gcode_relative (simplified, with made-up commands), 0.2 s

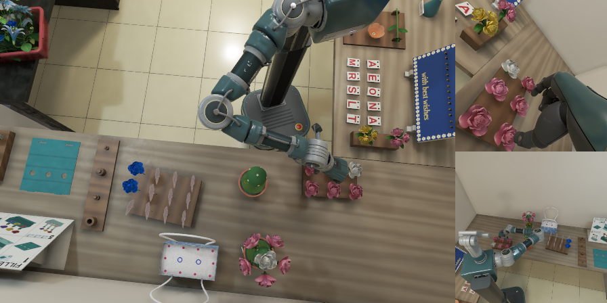R 498 -94 182, 17 -6 -98, 35 94 0, 47, tips 15 5 124, 15 89 125, 6 44 75, -10 40 66, -22 39 60. Base. Camera 555 -484 1238, -22 6 -97, 28 96 0

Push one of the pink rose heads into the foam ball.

G91 G1 X11.7 Y-20.0 Z-27.9 A-1.1 B-2.8 C0.1 S46.9
